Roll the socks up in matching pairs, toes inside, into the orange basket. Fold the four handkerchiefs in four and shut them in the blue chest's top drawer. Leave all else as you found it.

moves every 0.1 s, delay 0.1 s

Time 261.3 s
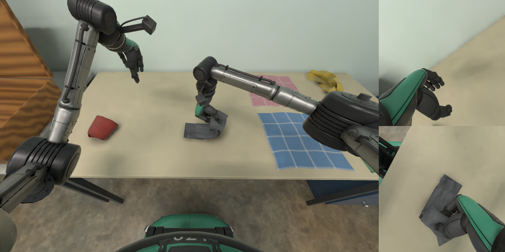C552 R530609341570570486431572513004t516531625i522551626m504551626r487548622l472549610e581553296 L459569363500600500507500400050t515486624i521421625m504420625r488420621l473418609e426574283 E500545

R496501500498498487500
R497501500498499488500
R497500500498499488500
R497500500497498488500
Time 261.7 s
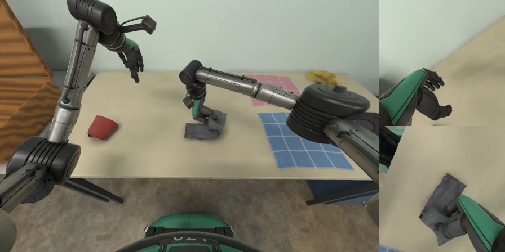C552 R529609341581557486443582510004t516531625i522551626m504550626r487547622l472549610e571551299 L459569363500600500507500400050t515486624i521421625m504420625r488420621l473418609e426574283 E500545

R497501501497498488500
R496503501498499488500
R495505500499499488500
R495506500499498489500
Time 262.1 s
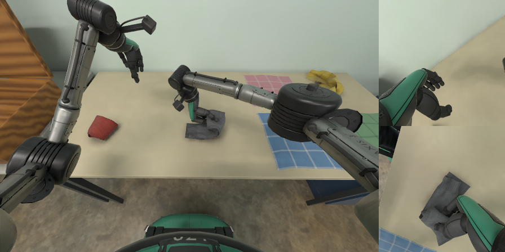C552 R528609341590540486460592506004t516531625i522550626m504550626r487547622l472549610e560551300 L459569363500600500507500400050t515486624i521421625m504420625r488420621l473418609e426574283 E500545

R496506500498499489500
R496506500498499489500
R495506499499499490500
R493505500500499496500
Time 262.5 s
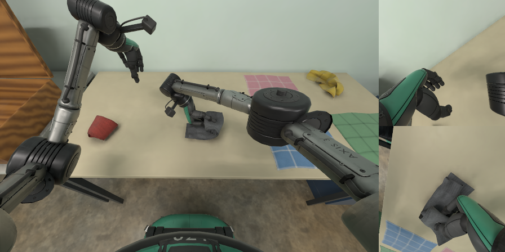C552 R526611341596525486475597503004t516531625i522550626m504550626r487547622l472549610e548553298 L459569363500600500507500400050t515486624i521421625m504420625r488420621l473418609e426574283 E500545

R491503501501499503500
R490502501501499507500
R491502501501500507500
R494501501
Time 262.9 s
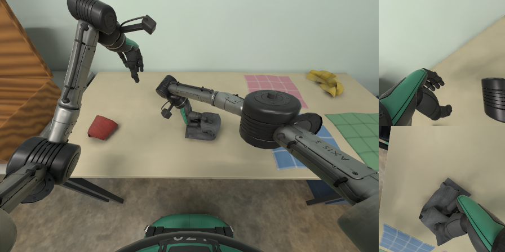C552 R523613342595527487473596503004t516531625i522550626m504550626r487547622l472549610e544553297 L459569363500600500507500400050t515486624i521421625m504420625r488420621l473418609e426574283 E500545

hold
hold
R500500499
hold
R500500500500500501500t505546476i496476487m501488493r500502500l500502500
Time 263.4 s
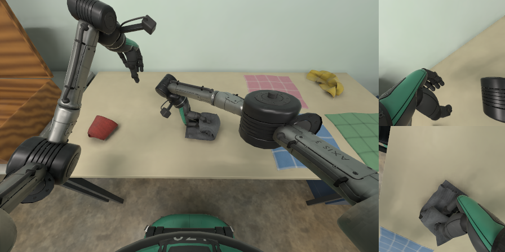C552 R521613342594531487469595504004t516531625i522550626m504550626r487547622l472549610e543553297 L459569363500600500507500400050t515486624i521421625m504420625r488420621l473418609e426574283 E500545

R500499500500500502500t502527489i498492495m500500497r500509501l499507501
R500498500501500503500t499503497i499511499m500512499r499516501l499516500
R500498500501500504500t499493499i499517500m500516500r500518501l500518500
R501499500501500504500t499490500i500515499m500514500r501511499l501512499
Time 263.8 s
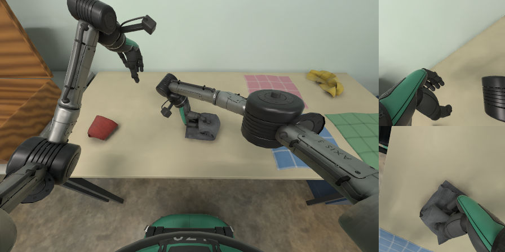C552 R521613342593534487467594504007t516534624i521556626m504556625r487556622l471557610e545553298 L459569363500600500507500400050t515486624i521421625m504420625r488420621l473418609e426574283 E500545

R500499499500500504500t499491501i500511500m500510500r501506499l501507499
R500499499500500503500t500497501i500502500m500503500
R500499500500500503500m500499500
R500499500501501504500t500501500i500497500
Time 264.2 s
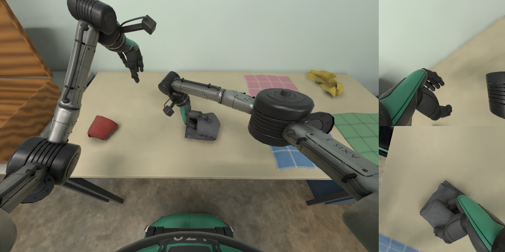C552 R521613342591539488461592505032t515524624i521571625m504570625r487568622l472570609e549553298 L459569363500600500507500400050t515486624i521421625m504420625r488420621l473418609e426574283 E500545

R500498500501501504500
R498498500501500505500t500498500i500502500m500503500r500503500l501503500
R495498501501500508500m500503500
R493498500501500510500t500498500l500502500
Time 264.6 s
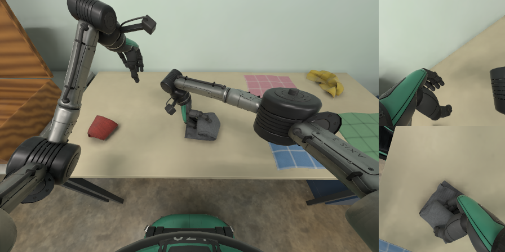C552 R521613342589545488456590506030t515524625i521569625m504569625r487569622l472572609e553553299 L459569363500600500507500400050t515486624i521421625m504420625r488420621l473418609e426574283 E500545

R493498500502500511500e514498502
R492498501502500511500e514497501
R492498501502500511500
R493496500501501512500t500495500i500505500m500505500r500505500l500505500
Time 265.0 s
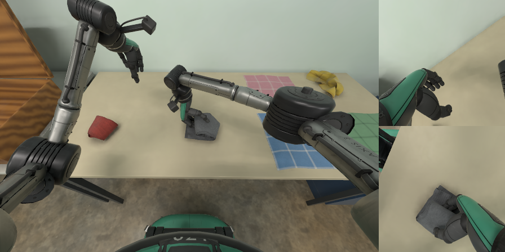C552 R517613342581558489443582508034t515522625i521571625m504572625r487572622l472573609e559552299 L459569364500600500507500400050t515486624i521421625m504420625r488420621l473418609e426574283 E500545

R495491500502501513500t500494500i500506500m500506500r500506500l500506500
R496488501502501514500
R497487501502502514500
R497487500502502514500
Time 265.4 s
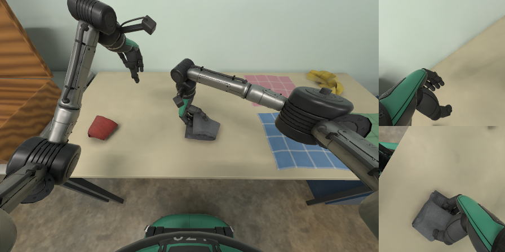C552 R514610342568572490428569511044t515517625i521577625m504577625r487577622l472579609e567553299 L459569363500600500507500400050t515486624i521421625m504420625r488420621l473418609e426574283 E500545

R497487500502502514500
R500488500502502514500t500495500i500505500m500504500r500505500l500504500
R506489500503501514500t500490500i500510500m500510500r500510500l500510500
R510491498503501515500t500488500i500512500m500512500r500512500l500512499
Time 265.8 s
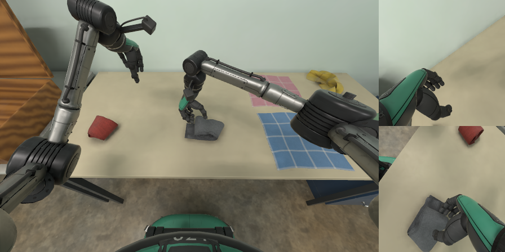C552 R513605343552585491416553515048t515516625i521578625m504578625r487579622l472580609e576554297 L459569363500600500507500400050t515486624i521421625m504420625r488420621l473418609e426574283 E500545

R511491498503501515500
R512491498502501515500
R512490499502501515500
R512491499503502514500
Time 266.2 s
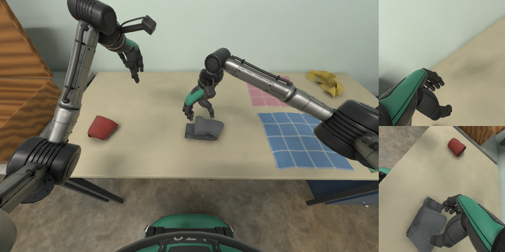C552 R515602342534594494408535517070t515504625i521590626m504590625r487590622l472592608e589557292 L459569363500600500507500400050t515486624i521421625m504420625r488420621l473418609e426574283 E500545

R511491499503501514500
R511491498503501515500
R512492498503501515500e524503481
R510494499502501511500
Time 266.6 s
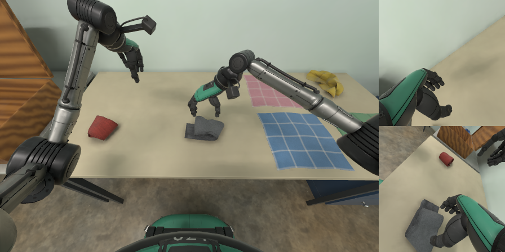C552 R519598342513599498403514519071t515504625i521590625m504590625r487591622l472592608e600559284 L459569363500600500507500400050t515486624i521421625m504420625r488420621l473418609e426574283 E500545

R505496500501501506500
hold
hold
hold
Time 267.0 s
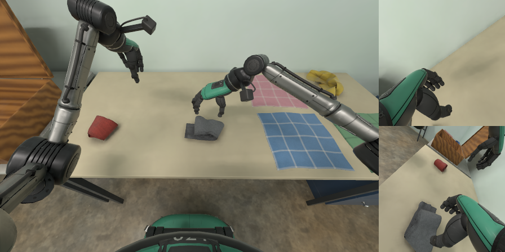C552 R522596342500600501402500521072t515504625i521590625m504590625r487591622l472592608e605560280 L459569363500600500507500400050t515486624i521421625m504420625r488420621l473418609e426574283 E500545

R501505500501499505500t500504500i500496500m500495500r500495500l500495501
R503510499502498511500
R504513499502498514500t500504500i500496500
R503512499502498514500t501507500i500496500
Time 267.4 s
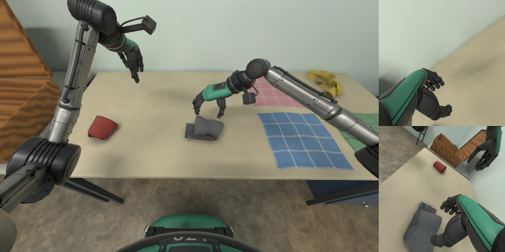C552 R522598342492600502402492520065t515506625i521587625m504587625r487587622l472588609e606562278 L459569363500600500507500400050t515486624i521421625m504420625r488420621l473418609e426574283 E500545

R503513499502499514500t500501500i500499500
R503513499503499513500t500505500i500497500m500498500
R502516499502499508500t500498500i500501500m500499500
R501518499m500501500
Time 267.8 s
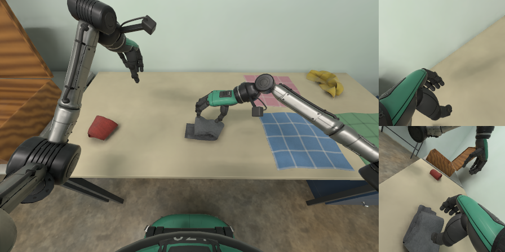C552 R523603341472596504405472517059t515511625i521584625m504585625r487586622l472587609e609568271 L459569363500600500507500400050t515486624i521421625m504420625r488420621l473418609e426574283 E500545

R500520499m500501500
R500519500
R500512499
hold
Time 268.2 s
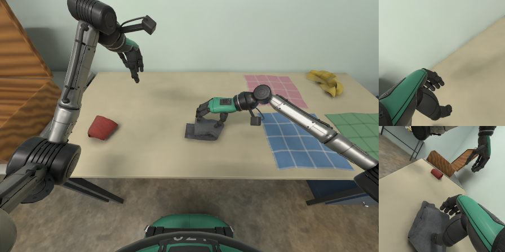C552 R523611341470595504406469516061t515509625i521585625m504585625r487586622l472587609e607571269 L459569363500600500507500400050t515486624i521421625m504420625r488420621l473418609e426574283 E500545

hold
hold
R500500500
R500501500
R500503500
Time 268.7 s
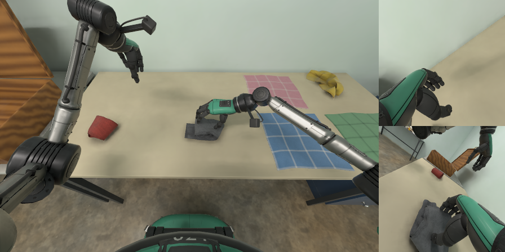C552 R523613341470595505406469516061t515509625i521585625m504585625r487586622l472587609e607571269 L459569363500600500507500400050t515486624i521421625m504420625r488420621l473418609e426574283 E500545

R500504500500501500500
R500504500
R500504500
R500504500
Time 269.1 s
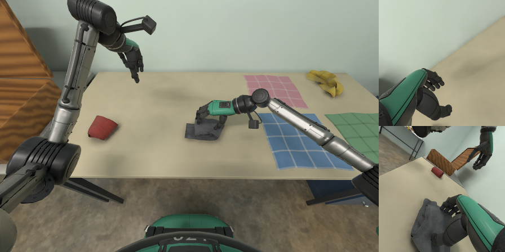C552 R523614341470595505406469517061t515509625i521585625m504585625r487586622l472587609e607572269 L459569363500600500507500400050t515486624i521421625m504420625r488420621l473418609e426574283 E500545

R500504500
R500504500501500500500
R500504500
R500504500t500499500
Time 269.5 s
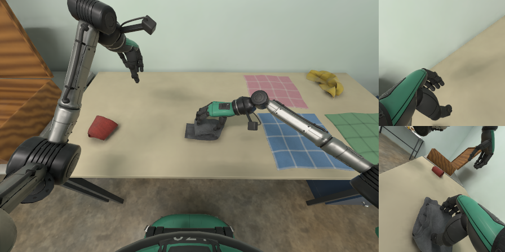C552 R523616341470595505406469517061t515509625i521585625m504585625r487586622l472587609e607573268 L459569363500600500507500400050t515486624i521421625m504420625r488420621l473418609e426574283 E500545

hold
hold
R500500500
Rt499498499
hold
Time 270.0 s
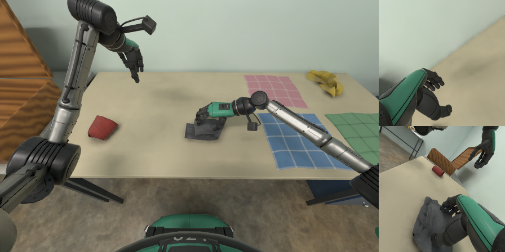C552 R523616342470595505406470517061t515509625i521585625m504585625r487586622l472587609e607573268 L459569364500600500507500400050t515486624i521421625m504420625r488420621l473418609e426574284 E500545

hold
Rt499498500
hold
Rt500506501i500495500m500495500r500495500l500495500
hold
Ri500495500m500495500r500495500l500495500
Rt500504500i500495500m500495500r500495500l500495500
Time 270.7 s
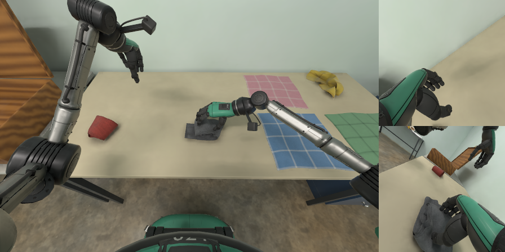C552 R523616342470595506406469517056t515511624i521582626m504583625r487583622l472584609e607573268 L459569364500600500507500400050t515486624i521421625m504420625r488420621l473418609e426574283 E500545

Rt500504500i500495500m500495500r500495500l500495500
Ri500495500m500495500r500495500l500495500
Rt500504500i500495500m500495500r500495500l501495500
Rt500504500i500494500m500495500r500495500l501495500
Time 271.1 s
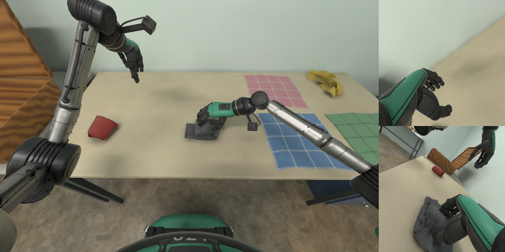C552 R523616342470595506406469517044t515516625i521576626m504576625r487576622l472577609e607573268 L459569363500600500507500400050t515486624i521421625m504420625r488420621l473418609e426574283 E500545

Rt500505500i500494500m500495500r500495500l500495500
Rt500505500i500494500m500495500r500495500l500495500
Rt500505500i500494500m500495500r500495500l500495500
Rt500506500i500494500m500495500r500495500l500495500
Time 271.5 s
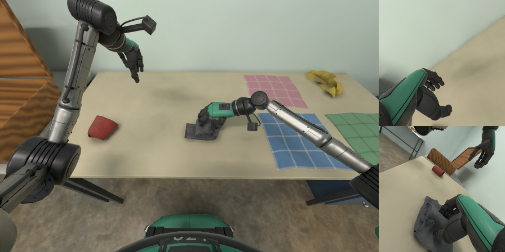C552 R523616342470595506406469517033t515521625i521568626m504569625r487570622l472570609e607573268 L459569363500600500507500400050t515486624i521421625m504420625r488420621l473418609e426574283 E500545

Rt500506500i500494500m500495500r500495500l500495500
Rt500506500i500494500m500495500r500495500l500495500
Rt500506500i500493500m500495500r500495500l500495500
Rt500506500i500493500m500495500r500495500l500495500
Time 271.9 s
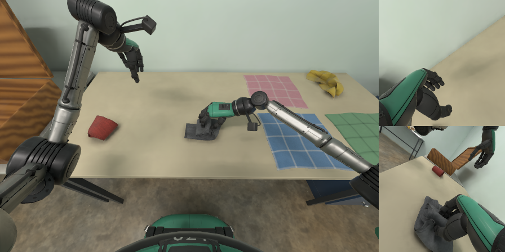C552 R523616342470595506406469517020t515527625i521561626m504563625r487563622l472564609e607573268 L459569363500600500507500400050t515486624i521421625m504420625r488420621l473418609e426574283 E500545

Rt500507500i500493500m500495500r500494500l500495500
Rt500507499i500492499m500494500r500494500l500495500
Rt500508499i500491498m500494500r500494500l500495500
Rt500509499i500491498m500494499r500494500l500495500
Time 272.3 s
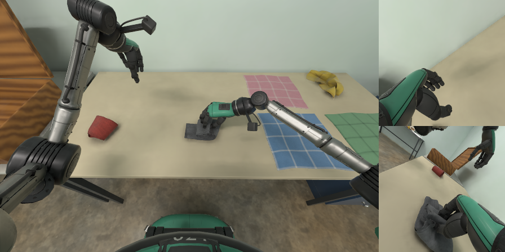C552 R523616342470595506406469517009t515532625i521555627m504557626r487556622l472557609e607573268 L459569363500600500507500400050t515486624i521421625m504420625r488420621l473418609e426574283 E500545

Rt500504499i500496499m500493499r500494500l501494500
Rm500493499r500494499l501495500
Rm500493499
Rt501522493i498489496m501495497
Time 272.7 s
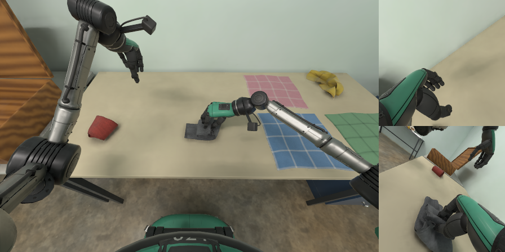C552 R523616342470595506406469517007t515531626i522552626m504552627r487549622l472551609e607573268 L459569363500600500507500400050t515486624i521421625m504420625r488420621l473418609e426574283 E500545

Rt504539484i497480491m501492494
Rt507551471i497472485m501487491
Rt507549472
hold
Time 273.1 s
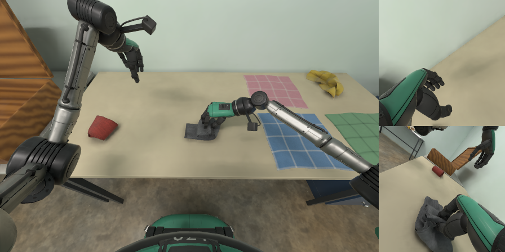C552 R523616342470595506406469517003t516534625i522552626m505553626r487548622l473549609e607573268 L459569363500600500507500400050t515486624i521421625m504420625r488420621l473418609e426574283 E500545

Rm497486492
hold
hold
Rt507548472
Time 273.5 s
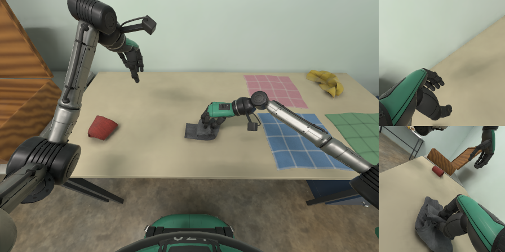C552 R523616342470595506406469517003t515535625i521552626m503553626r487548622l473549609e607573268 L459569363500600500507500400050t515486624i521421625m504420625r488420621l473418609e426574283 E500545

hold
R500501500
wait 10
R500501500
hold
hold
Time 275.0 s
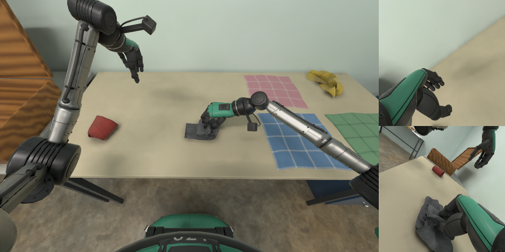C552 R523617342470595506406469517002t515535625i521553626m501552626r487548622l473549609e606573268 L459569364500600500507500400050t515486624i521421625m504420625r488420621l473418609e426574283 E500545

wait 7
R500497500499500495500
R500495500498500489500
R500493499497500487500
R500493499497500487500
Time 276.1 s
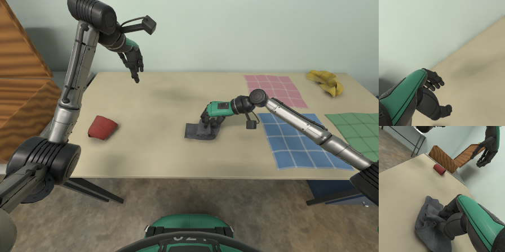C552 R523616342474597505405474517002t515535625i521553626m501552626r487547622l473549609e606571270 L459569363500600500507500400050t515486624i521421625m504420625r488420621l473418609e426574283 E500545

R501492499497500487500
R501492500497500486500
R501493500498500486500
R501493499498500487500
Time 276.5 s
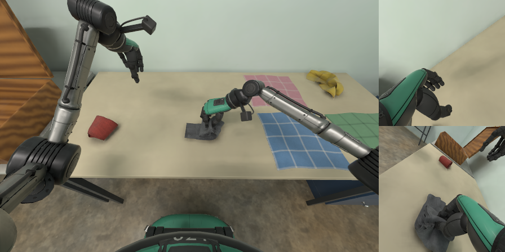C552 R524614341494600501402494518002t515535625i521553626m501552626r487547621l473549609e605567276 L459569363500600500507500400050t515486624i521421625m504420625r488420621l473418609e426574283 E500545

R501494499497500487500
R501494500497500486500
R501495499497500486500
R501495499497500486500
